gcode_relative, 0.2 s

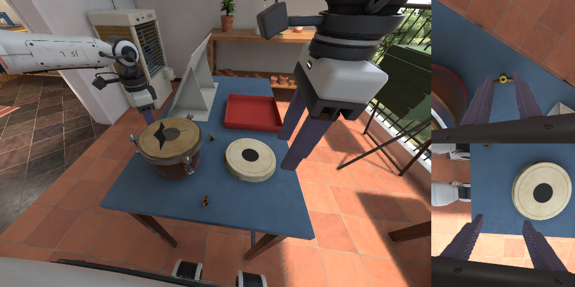R 361 -103 191, 0 0 -100, 100 -8 0, 70. L 530 303 45, -1 0 -100, 76 65 -1, 33. Base. Head 8 46. Camera 150 11 404, 69 10 -72, 14 -99 0

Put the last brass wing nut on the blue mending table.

T2 G91 G1 X0.3 Y0.2 Z-11.8 A0.0 B0.0 C0.0 S23.2
